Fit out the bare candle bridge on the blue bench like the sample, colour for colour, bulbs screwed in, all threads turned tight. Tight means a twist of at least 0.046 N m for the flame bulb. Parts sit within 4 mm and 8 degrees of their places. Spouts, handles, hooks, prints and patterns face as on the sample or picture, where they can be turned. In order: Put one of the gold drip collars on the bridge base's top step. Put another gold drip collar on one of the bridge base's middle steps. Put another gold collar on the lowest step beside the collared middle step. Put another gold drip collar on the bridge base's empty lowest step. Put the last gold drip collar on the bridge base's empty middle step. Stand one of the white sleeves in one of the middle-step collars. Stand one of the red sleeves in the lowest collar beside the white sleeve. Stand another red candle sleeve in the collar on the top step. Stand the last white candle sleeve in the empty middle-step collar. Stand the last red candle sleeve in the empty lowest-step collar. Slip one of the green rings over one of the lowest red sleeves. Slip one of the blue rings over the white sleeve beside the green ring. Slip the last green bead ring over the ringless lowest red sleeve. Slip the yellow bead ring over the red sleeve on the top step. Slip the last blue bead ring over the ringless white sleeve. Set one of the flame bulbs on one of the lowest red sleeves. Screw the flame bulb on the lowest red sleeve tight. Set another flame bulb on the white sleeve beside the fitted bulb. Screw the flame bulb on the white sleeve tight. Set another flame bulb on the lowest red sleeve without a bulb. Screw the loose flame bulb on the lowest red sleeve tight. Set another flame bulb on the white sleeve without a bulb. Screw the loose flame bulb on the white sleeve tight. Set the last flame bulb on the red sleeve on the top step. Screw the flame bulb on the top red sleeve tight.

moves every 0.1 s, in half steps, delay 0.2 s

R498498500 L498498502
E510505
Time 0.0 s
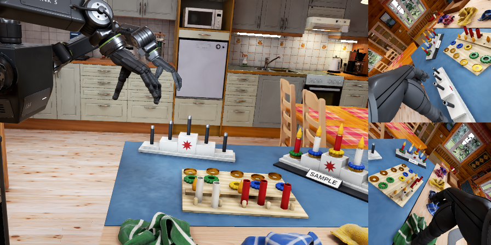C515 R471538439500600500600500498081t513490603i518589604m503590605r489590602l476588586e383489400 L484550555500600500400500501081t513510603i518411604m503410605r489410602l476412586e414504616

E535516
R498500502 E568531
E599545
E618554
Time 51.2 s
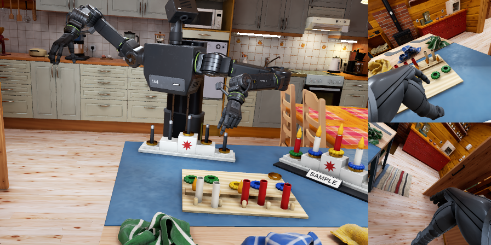C515 R378535586500600500457500410081t513490603i518589604m503590605r489590602l476588586e379486683 L542584532463593495483499599038t513496605i512426605m505464562r492466555l482467550e609542611

L617558448500406496500
L620560447500410496500e488472450
L618562446500418496500
L613560448500428496500
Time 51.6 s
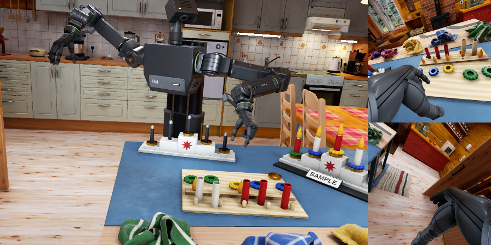C515 R378535586500600500457500410081t513490603i518589604m503590605r489590602l476588586e379486683 L559593524471593479437498578038t513496605i512426605m505464562r492466555l482467550e608540607

L604556452500438496500
L591548459502448496500
L574542465501460498500
L555532475501470498500
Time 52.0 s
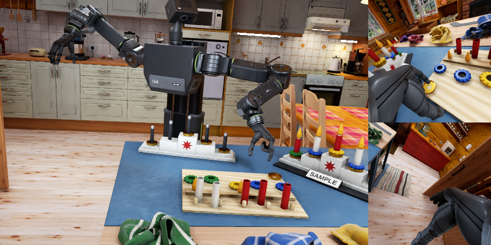C515 R378535586500600500457500410081t513490603i518589604m503590605r489590602l476588586e379486683 L575601516481594470414499552038t513496605i512426605m505464562r492466555l482467550e606537600

L539524483501478498500
L524514490
hold
L504502500
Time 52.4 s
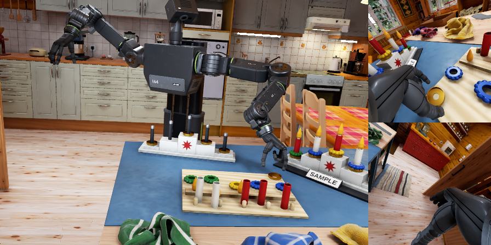C515 R378535586500600500457500410081t513490603i518589604m503590605r489590602l476588586e379486683 L585607512487594468406499534038t513496605i512426605m505464562r492466555l482467550e604536594

hold
hold
hold
hold
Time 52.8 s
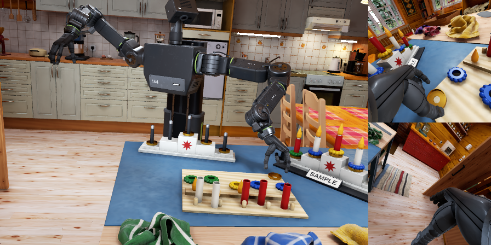C515 R378535586500600500457500410081t513490603i518589604m503590605r489590602l476588586e379486683 L587608511488594468405499532038t513496605i512426605m505464562r492466555l482467550e603536593

hold
L496498503
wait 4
L499514502499500497500
L499528502
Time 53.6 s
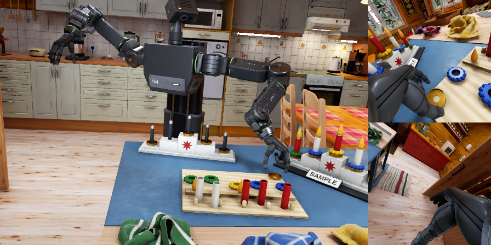C515 R378535586500600500457500410081t513490603i518589604m503590605r489590602l476588586e379486683 L587608511488594468405499532038t513496605i512426605m505464562r492466555l482467550e603536593

L499536502
L499534502
L499522502
hold
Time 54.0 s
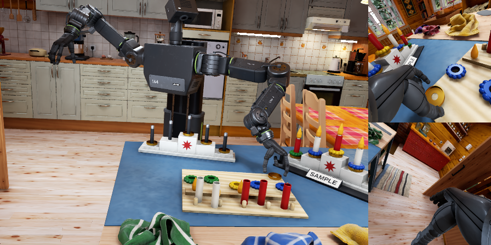C515 R378535586500600500457500410081t513490603i518589604m503590605r489590602l476588586e379486683 L587612511489594468405500532038t513496605i512426605m505464562r492466555l482467550e602536591

hold
L501502503
L501502503
Lt499500500
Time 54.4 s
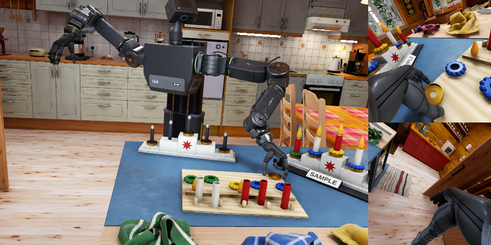C515 R378535586500600500457500410081t513490603i518589604m503590605r489590602l476588586e379486683 L586614511489594467405500532038t513495605i512426605m505464562r492466555l482467550e601536590

Lt499498500i500503500
Lt499493500i500508500
Lt499489500i500512500
Li500505500
Lt499489500
Lt499500500i501503500
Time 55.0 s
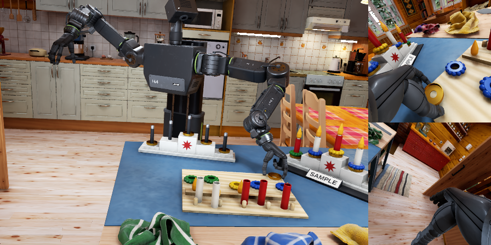C515 R378535586500600500457500410081t513490603i518589604m503590605r489590602l476588586e379486683 L586614511489594468405500532034t514494605i512433605m505464562r492466555l482467550e601536590

Lt499496499i501508499m500500499r500500499l500500499
Li501509499m500500497r500500497l500500498
L502498501t499495500
L499484502500504500500m500500497l500500498
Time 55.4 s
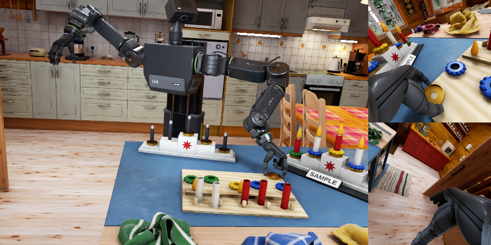C515 R378535586500600500457500410081t513490603i518589604m503590605r489590602l476588586e379486683 L587614511489594468405500532030t514492605i513434605m505464562r492466555l482467549e601536590

L499464502500512500500m500500497r500500498l501500498
L499432502498524499500t500491499i501509499r500500498
L502404501498538499500t501489499m500500497r500500498l501499498
L503378504498552499500r500500498
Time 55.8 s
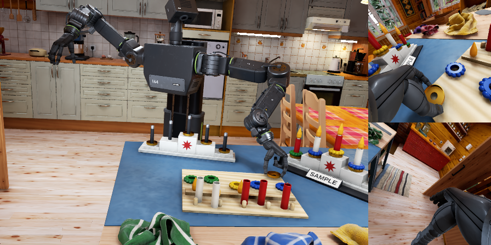C515 R378535586500600500457500410081t513490603i518589604m503590605r489590602l476588586e379486683 L586612511488594468406500535029t513492605i513437605m505464558r492466552l482467547e602536591

L501360503500566500500m500500497r500500498l500500498
L492350507500578500500
L479350514498588499500t501491499i500510498m500499498r500499498l500500498
L458360523497596501500
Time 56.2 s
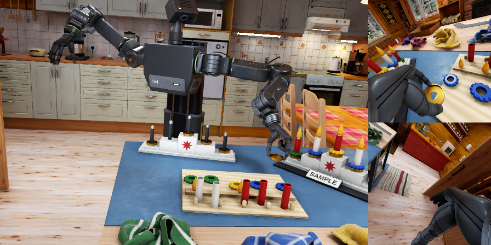C515 R378535586500600500457500410081t513490603i518589604m503590605r489590602l476588586e379486683 L586591511478594474423499563028t513490605i513436605m505464554r492466549l482466544e608537606

L442376532497600501500
L426400539497602501500
L416422545497604501500i501509499r500499499l500499500
L409442546497604501500
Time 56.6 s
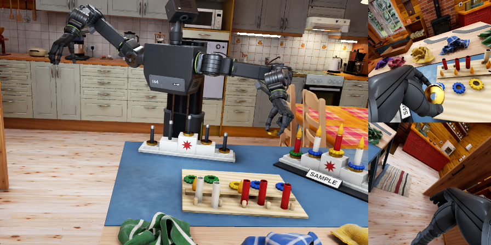C515 R378535586500600500457500410081t513490603i518589604m503590605r489590602l476588586e379486683 L580573515469594486457500590029t514491604i512437605m505463553r492465548l482466543e610537612

L405458549499604502500e495502479
L402472549499604502500e492504468
L404482550501604503500
L402490549502604501500
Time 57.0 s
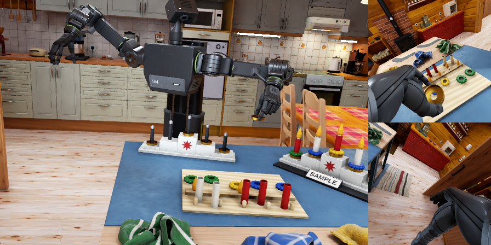C515 R378535586500600500457500410081t513490603i518589604m503590605r489590602l476588586e379486682 L566564522467594503511500599029t514491604i512437605m505463553r492464547l482465543e610537613

L402496549502604501500
L401504551502604501500
L401508551502604501500
L401512553502604501500
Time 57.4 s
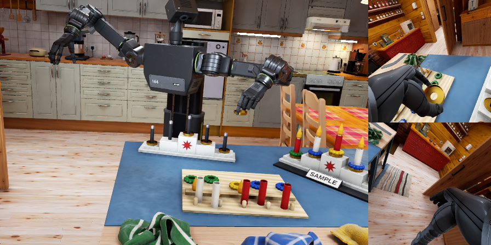C515 R378535586500600500457500410081t513490603i518589604m503590605r489590602l476588586e379486683 L551563530473594520561500579029t514491604i512437605m505463553r492464547l482465543e608536606

L397514555502604501500
L391518557502604501500
L387520561502604501500
L379524566503604499500
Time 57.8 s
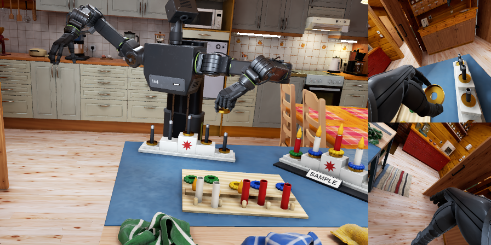C515 R378535586500600500457500410081t513490603i518589604m503590605r489590602l476588586e379486683 L537564538488594531594500535029t514491604i512437605m505463553r492464547l482465543e604533594

L375526571503602499500e410472394
L370528575502598501500e395476392
L367532576502592501500e386478399
L373536574502582501500e381480410
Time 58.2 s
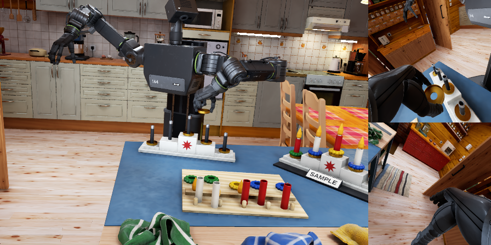C515 R378535586500600500457500410081t513490603i518589604m503590605r489590602l476588586e379486683 L516569549509594533597500474029t514491604i512437605m505463553r492464547l482465543e589528575

Re503496499 L383540568500570500500e379478420
L402540558500556500500e390484438
L424542547500544500500e403492452
L447540535499532502500t499491499
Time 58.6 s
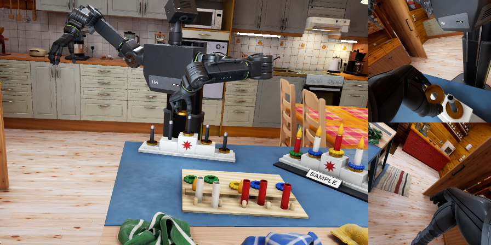C515 R378535586500600500457500410081t513490603i518589604m503590605r489590602l476588586e379486683 L498574559522594527578500437029t514491604i512437605m505463553r492464547l482465543e571525562

L467534523499522502500
L484524512499514502500
L494512506t500492500i501508499
Lt500495500i501505499m500500501r500500501
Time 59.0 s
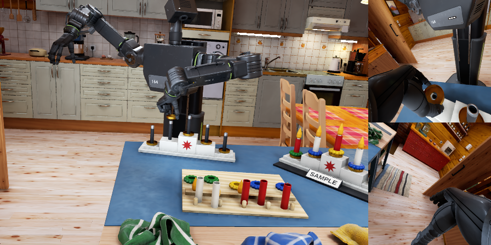C515 R378535586500600500457500410081t513490603i518589604m503590605r489590602l476588586e379486683 L491580563525594524568500427029t513491604i512437605m505463553r492464547l482465543e563525558

Lm500500502l500501501
Lt501495500m500500503r500501502l500501502
hold
Lt501493500i501506500
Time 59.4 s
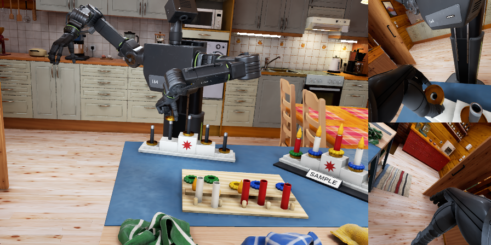C515 R378535586500600500457500410081t513490603i518589604m503590605r489590602l476588586e379486683 L490581563525594523566500425029t512491604i512436605m505463555r492464548l482466544e561525557

Li501507499
Lt501491499i501508499m500500499
L504500502t501491499i501509498m500500498r499499499l500499499
Lt501490499
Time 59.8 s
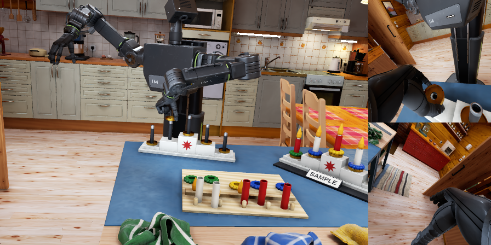C515 R378535586500600500457500410081t513490603i518589604m503590605r489590602l476588586e379486683 L490581563525594523567500425029t513491605i513437605m505463556r492465549l482466545e561525557

Li501509499m500500498r500499498l500499498
hold
hold
L500500504
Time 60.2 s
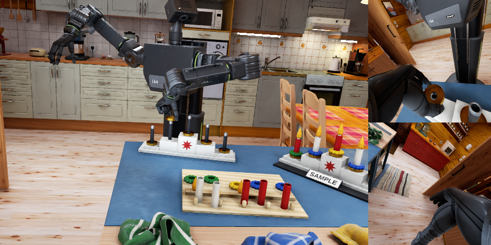C515 R378535586500600500457500410081t513490603i518589604m503590605r489590602l476588586e379486683 L491581563525594523567500425029t513491604i513437605m505463554r491464548l481465544e561526557

L497502505501500498500t501492500i501508499
L497504505t500495500i500505499l501500501
L498506504m500500502r500501502l501501502
L501508503
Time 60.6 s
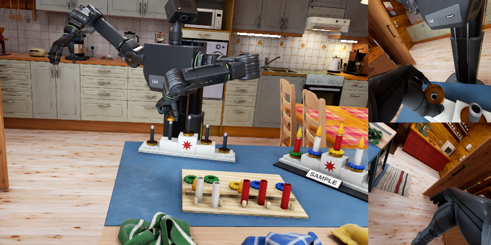C515 R378535586500600500457500410081t513490603i518589604m503590605r489590602l476588586e379486683 L490581564526594523567500425029t513491605i513436605m505463554r492464547l482465543e561526557

L501510503t501494500m500500502
L501516503t501493499i501507499
L501520503t501492499i501508499
L502530501t500491499i501509499m500500499r500499499l500500499
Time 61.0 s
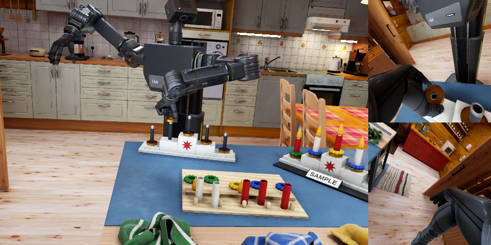C515 R378535586500600500457500410081t513490603i518589604m503590605r489590602l476588586e379486683 L490583564526594523567500425029t513491605i512436605m505463555r492465549l482466545e561526557

L502538501t500491500m500500498l500499499
L502548501i501510499r500499498
L502552501m500500498l500499499
L501554503i501508499e489520496
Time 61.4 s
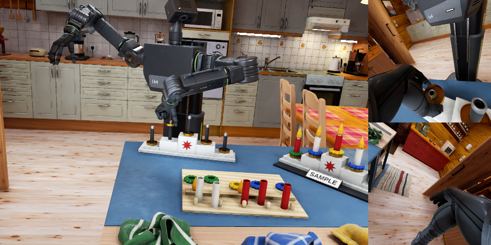C515 R378535586500600500457500410081t513490603i518589604m503590605r489590602l476588586e379486683 L490588564526594523566500425029t513491604i512437605m505463554r492464549l482465544e560528557

L501554503t501494499i501505499m500500501e489518496
L503550504t501495499i501504499m500500502r500501501l500501501
L502544501m500500503r500501502l500501502
L502532501t500495500i500505499
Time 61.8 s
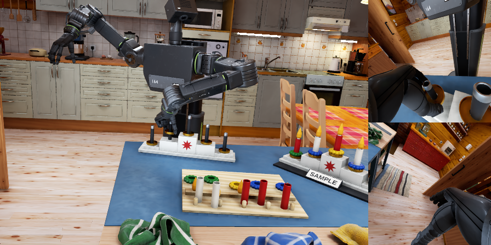C515 R378535586500600500457500410081t513490603i518589604m503590605r489590602l476588586e379486683 L490596564526594524567500425029t514491605i513436605m505463554r492464548l482465543e559532556

L502522501t500494500i500506499
L501512503t500493500i500507499
Lt500491500i501508499m500500499l500500499
Li501509499m500500498r499499499
